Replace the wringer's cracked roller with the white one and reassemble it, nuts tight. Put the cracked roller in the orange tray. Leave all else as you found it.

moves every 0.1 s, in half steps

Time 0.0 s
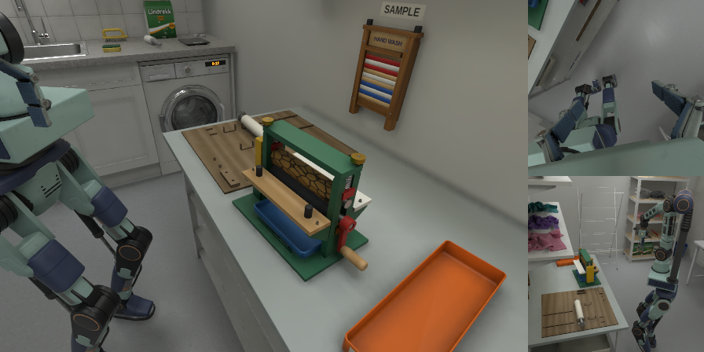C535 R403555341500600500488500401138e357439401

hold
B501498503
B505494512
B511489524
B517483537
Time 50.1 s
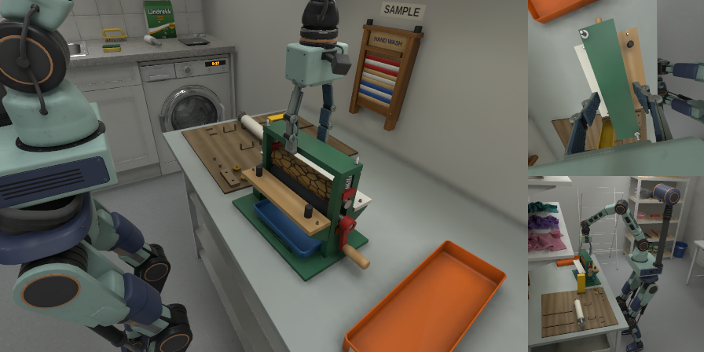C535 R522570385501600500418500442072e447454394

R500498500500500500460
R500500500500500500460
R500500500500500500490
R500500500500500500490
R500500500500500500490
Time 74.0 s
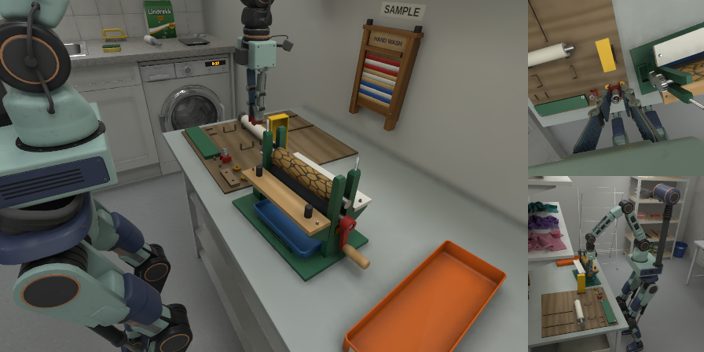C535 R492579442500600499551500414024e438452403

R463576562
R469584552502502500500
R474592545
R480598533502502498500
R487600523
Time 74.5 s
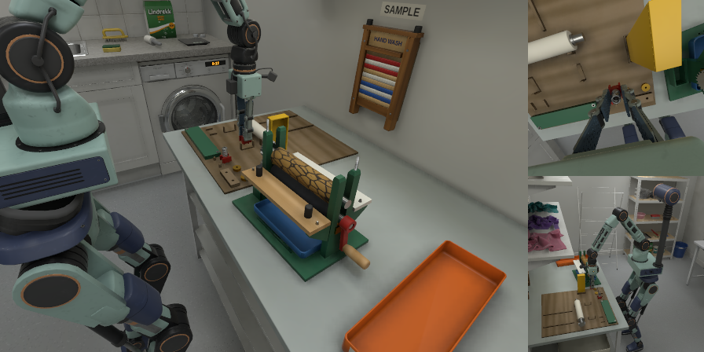C535 R484604456500600500550500413024e445464419

R493584512
R496566504
R500544500
R500528500
R500514498
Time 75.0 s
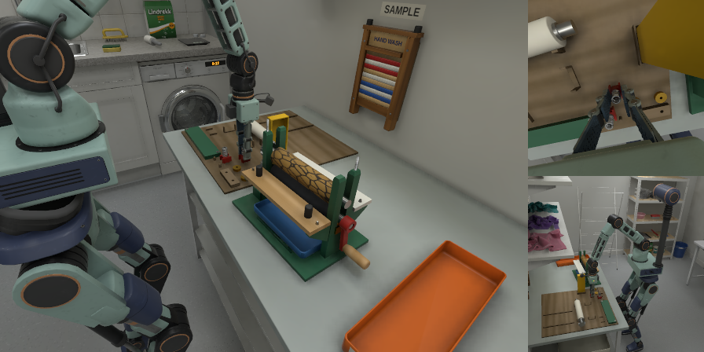C535 R483620457500600500550500413024e451474426

hold
hold
R500504500500500500514
hold
hold
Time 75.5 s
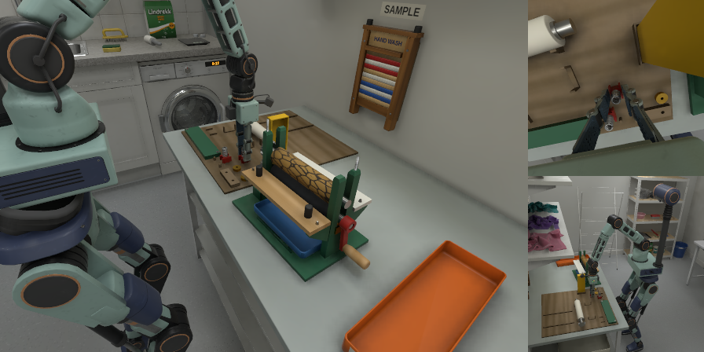C535 R483621457500600501549500413034e452474426

hold
R500488500
R500472500
R500454500
R500444498
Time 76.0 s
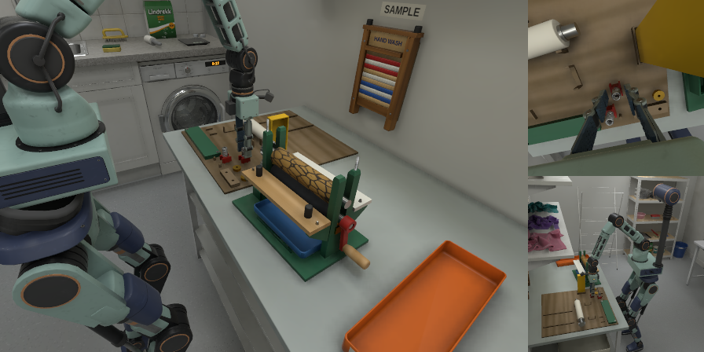C535 R483615457500600501550500413038e449471424

R499434490498508502524
R498422472498520502500
R497414452500532500500
R497414436500540500500
R502420428500544502500
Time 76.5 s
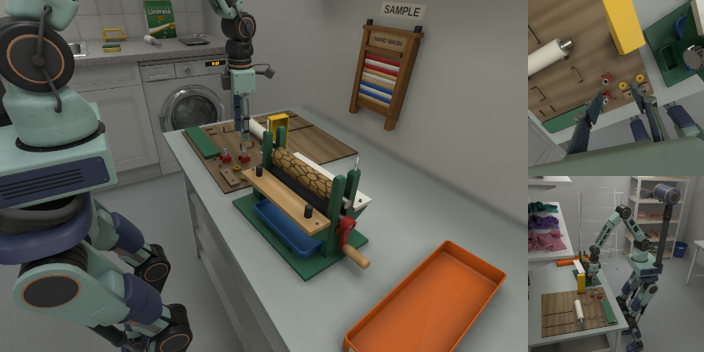C535 R482594448501600501530501404062e439456412

R508426424498548502500
R512432419498552500500
R517436417498554500500
R525442415498554502500
R535448414498554502500
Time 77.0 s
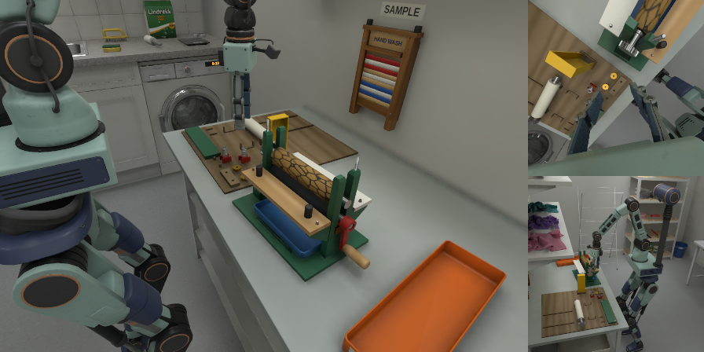C535 R486575426500600501481501402062e427446397

R541456414498552500500
R551462413498552500500
R559474415498552500500
R566488419498550500500
R574502424500546500500
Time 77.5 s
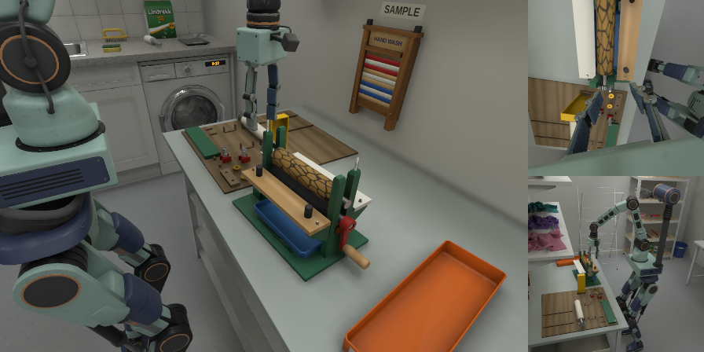C535 R500566402500600500437500423062e429445391

R580516430500540500500
R577532442498532500500
R573546454498522498500
R554548471500512498500
R529538488
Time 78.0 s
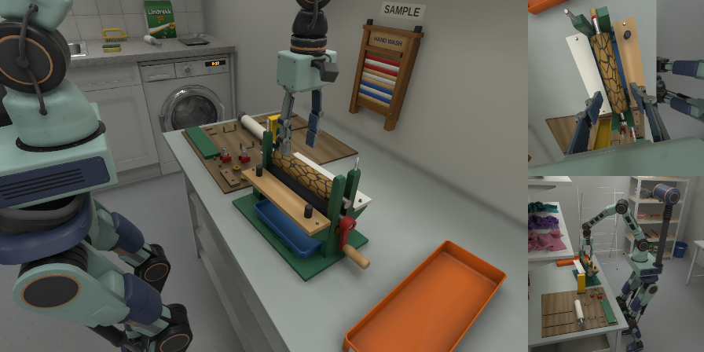C535 R519575387500600500418500442062e448454394

R512524497
hold
R500502500
hold
hold
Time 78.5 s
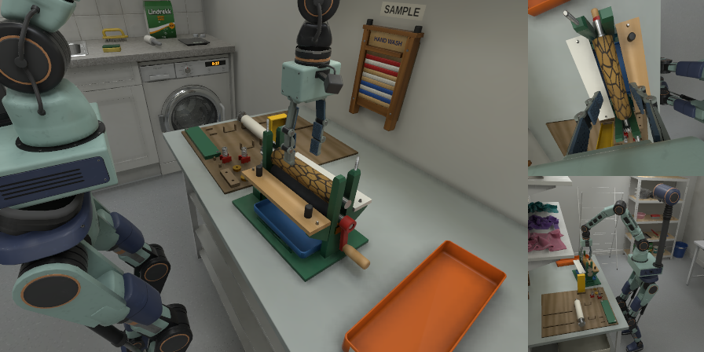C535 R520578387500600500418500442062e450456394

R498522502
R498544502498500500500
R500550502
R500542502
R498524500
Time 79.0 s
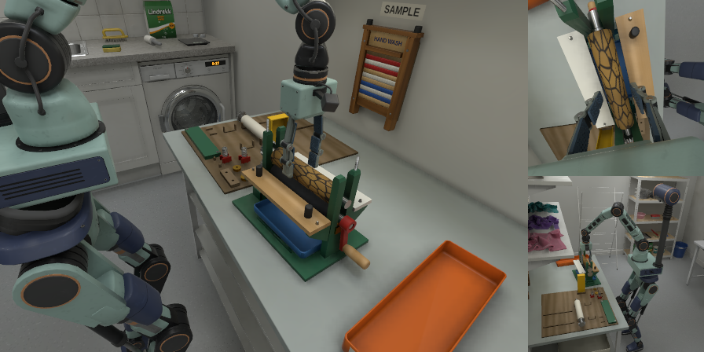C535 R520588387500600499418500442062e455460396

R500508498
hold
R500500500500500500460
R500500500500500500460
R500500500500500500460
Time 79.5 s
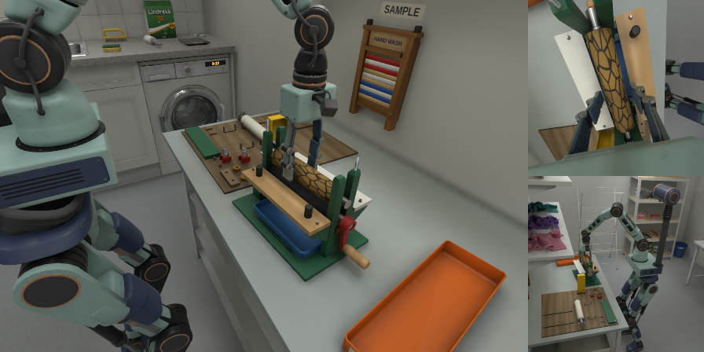C535 R520589387500600499418500442054e455460396

R500500500500500500460
R500500500500500500460
R500500500500500500490
R500500500500500500490
R500500500500500500490
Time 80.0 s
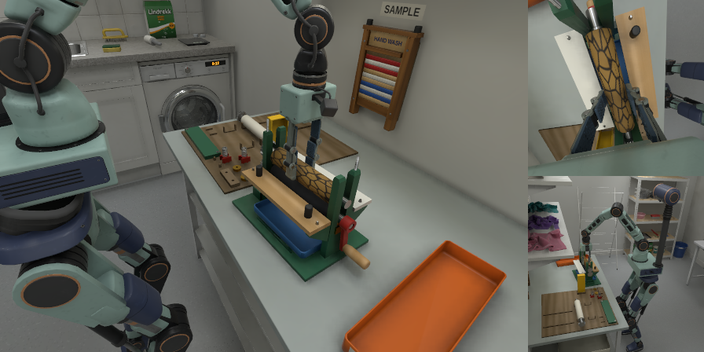C535 R520589387500600499418500442042e455460395

hold
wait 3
R500480500
R500462500
R500446500
R500438500
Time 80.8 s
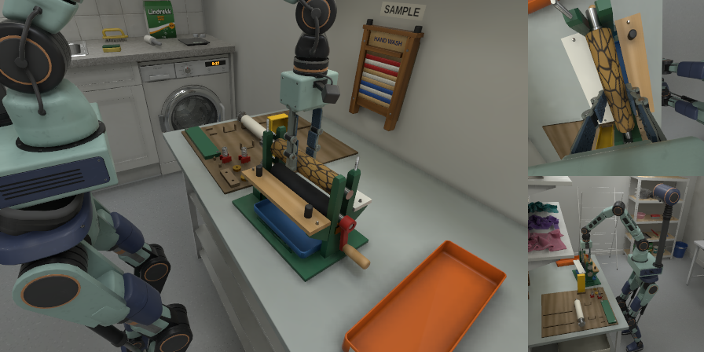C535 R520581387500600500418500442042e452457395

R502438500
R500442500
R500446500
R500444500
R500446500
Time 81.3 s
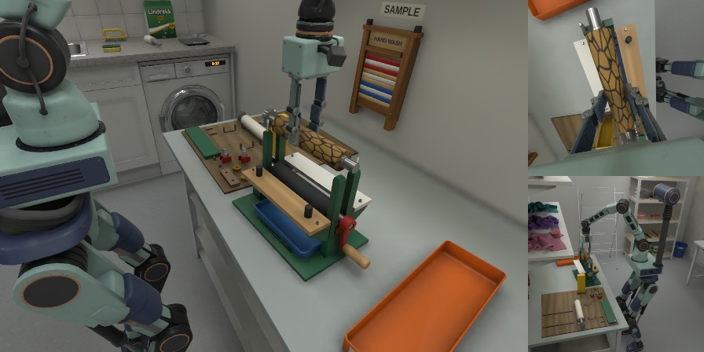C535 R520566387500600500418500442042e445452393

R502444498500498498500
R515440483498488498500
R532436464498478498500
R553450441496468498500
R568466426494460496500
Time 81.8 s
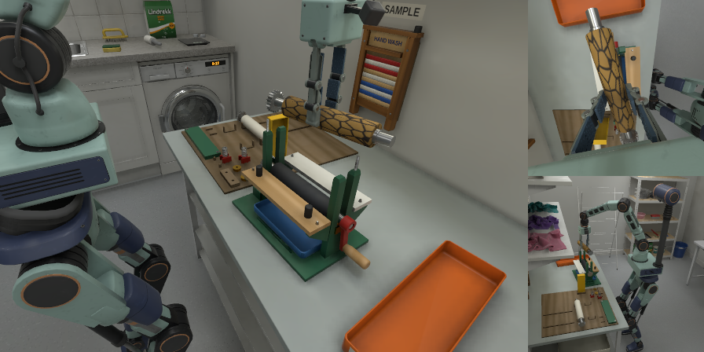C535 R529553377502600498431500427042e444451389

R574484420492456496500
R575496418490452495500
R573508418488450495500
R573518418488448495500
R570528422488446497500
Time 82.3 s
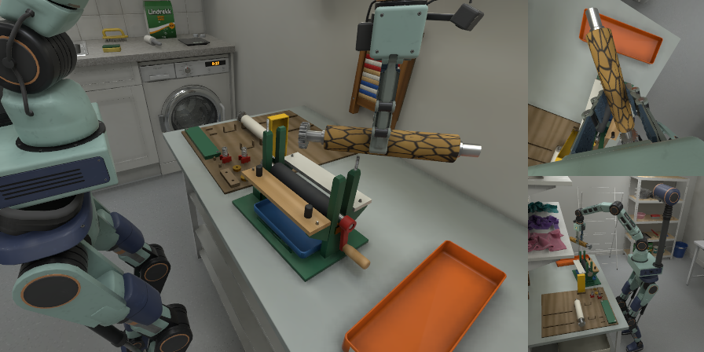C535 R549555355507599491472493404042e459461381

R568536426488446497500
R566546429488448497500
R564556431488448497500
R557566439486448499500
R553572445486450499500
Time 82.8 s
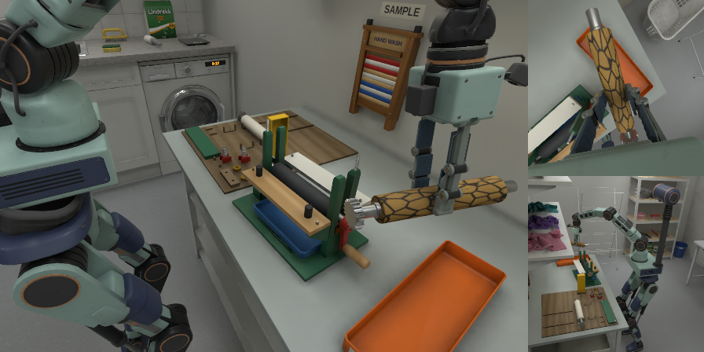C535 R565571336512598484522482404042e474477370

R547582452486454499500
R540590458488456499500
R532596468488458501500
R525596475488464501500
R517594487492476500500
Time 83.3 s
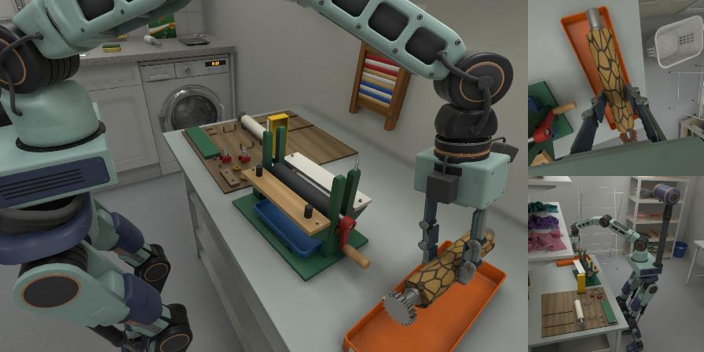C535 R574598326516596479556474422042e484496363

R510582493496486500500
R504552498
R502526502
R500510504
R500506502
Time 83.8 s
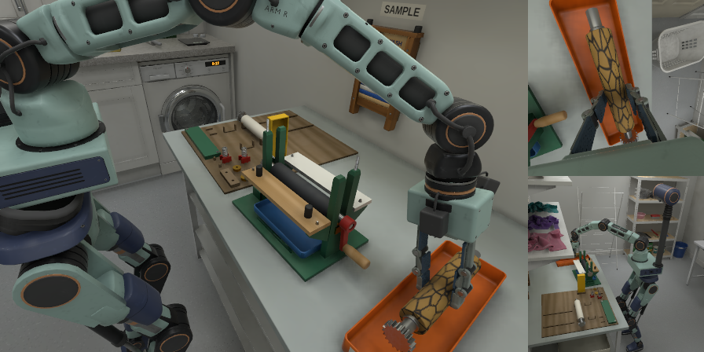C535 R575610325517596479559473424042e487505362

hold
hold
hold
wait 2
R498494502498500498500
hold
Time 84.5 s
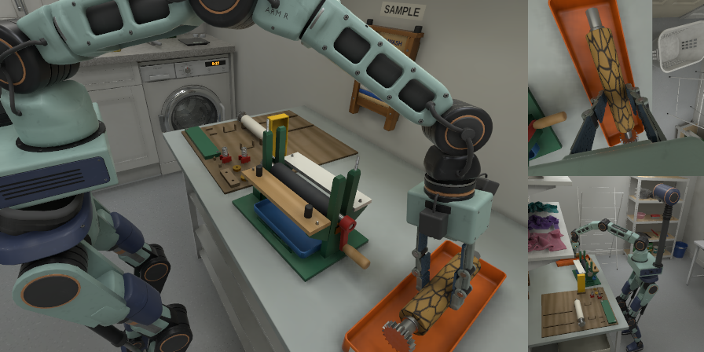C535 R575610325517596478559472424042e487505362

hold
hold
R496508496502498500500
R494524494
R494538496
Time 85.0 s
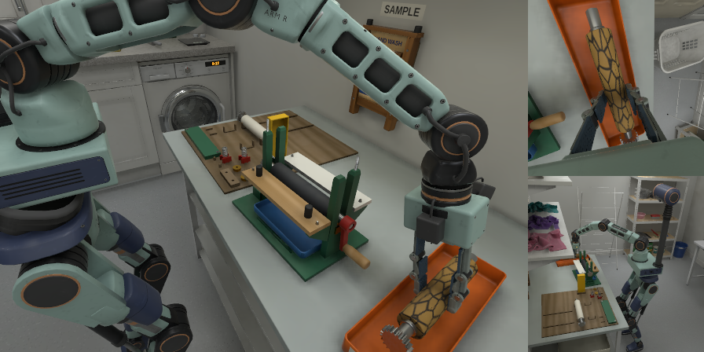C535 R575613325517596479560473425042e487506361

R498538502
R498534502
R500526500
R500512500
hold
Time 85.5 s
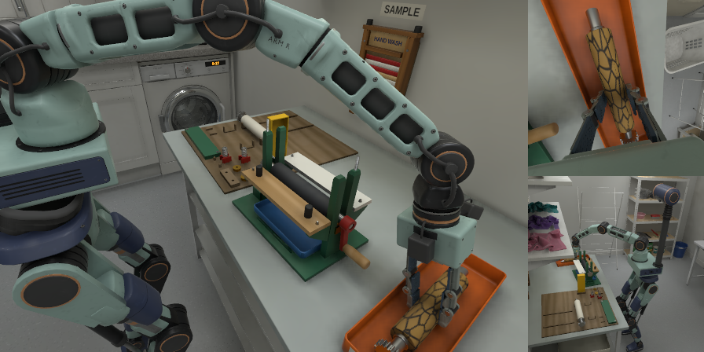C535 R575622325517596479560473425042e488512361

R498496500
hold
R500500500500500500519
hold
hold
hold
